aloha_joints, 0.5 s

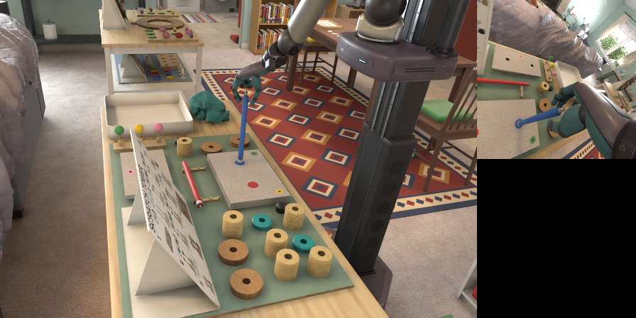R joints -34 56 -35 126 17 -18 36, 452 -67 278, -2 -8 -100, 80 -60 3, 29, tips 14 25 125, 24 69 125, 7 70 125, -10 40 66, -22 39 60. Torso joints 938. Base. Camera 881 1063 773, -30 -81 -51, -95 31 8
[-0.596, 0.971, -0.607, 2.205, 0.303, -0.319, 0.633, 0.31, 0.014, 0.025, 0.125, 0.024, 0.069, 0.125, 0.007, 0.070, 0.125, -0.010, 0.040, 0.066, -0.022, 0.039, 0.060, 0.938, 0.000, 0.000, 0.000]

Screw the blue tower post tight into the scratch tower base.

[-1.123, 1.389, -0.890, 2.160, 0.456, -0.195, 0.449, 0.31, 0.015, 0.025, 0.125, 0.024, 0.069, 0.125, 0.007, 0.070, 0.125, -0.010, 0.040, 0.066, -0.021, 0.039, 0.059, 0.938, 0.000, 0.000, 0.000]
